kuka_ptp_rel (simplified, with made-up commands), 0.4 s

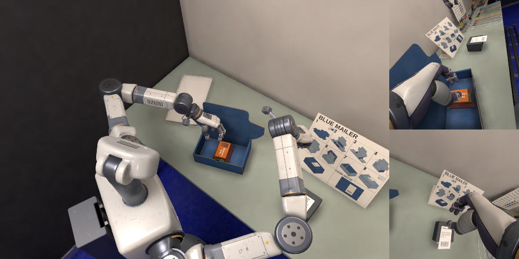R joints 98 17 -81 81 68 -87 60, 634 -16 342, -9 -1 -100, 100 5 -9, 22, tips 15 28 125, 24 66 126, 6 66 125, -10 40 66, -21 39 59. L joints 51 87 -61 127 89 -39 12, 432 255 193, -6 -28 -96, -87 48 -9, 26, tips 15 -26 124, 24 -67 125, 6 -68 125, -10 -40 66, -22 -39 60. Torso joints 743. Base. Camera 143 -459 1352, 16 56 -81, 89 -43 -12

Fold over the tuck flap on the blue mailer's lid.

R: GRIP(22.2)
L: PTP_REL {A1 -0.02, A2 0.03, A3 0.00, A4 -0.02, A5 0.06, A6 0.04, A7 -0.07}
L: GRIP(26.0)
SET_base({forward 10.1, left -24.7, turn_left 9.55})
